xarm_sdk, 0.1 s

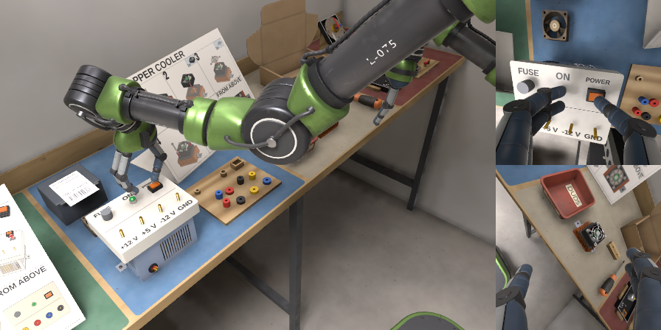R 492 -79 172, 57 14 -81, 80 -30 51, 126, tips 0 -75 146, 12 74 147, -12 74 147. L 575 528 154, -2 13 -99, 18 -97 -14, 39, tips 0 31 147, 12 -26 147, -12 -26 146. Base. Camera -106 679 703, 66 -41 -63, -57 -82 -7
right.set_servo_cartesian([491.9, -78.6, 171.6, 147.6, -16.7, 79.8])
right.set_gripper_position(850)
right.move_thumb(0.0, -74.9, 145.6)
right.move_index(11.5, 73.7, 146.7)
right.move_middle(-11.5, 73.7, 146.7)
left.set_servo_cartesian([575.4, 528.4, 153.9, -172.2, -0.1, 10.6])
left.set_gripper_position(265)
left.move_thumb(0.0, 30.7, 147.1)
left.move_index(11.5, -25.5, 146.8)
left.move_middle(-11.5, -25.7, 146.4)
base.move(0.0, 0.0, 0.0)

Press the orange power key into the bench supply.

right.set_servo_cartesian([491.0, -78.9, 171.9, 147.6, -16.7, 79.8])
right.move_index(11.5, 73.6, 146.8)
right.move_middle(-11.5, 73.6, 146.8)
left.set_servo_cartesian([575.3, 527.5, 179.8, -171.8, -0.2, 10.6])
left.set_gripper_position(263)
left.move_thumb(0.0, 29.5, 146.6)
left.move_index(11.5, -25.7, 146.8)
left.move_middle(-11.5, -25.6, 146.3)
base.move(0.1, 0.1, 0.0)
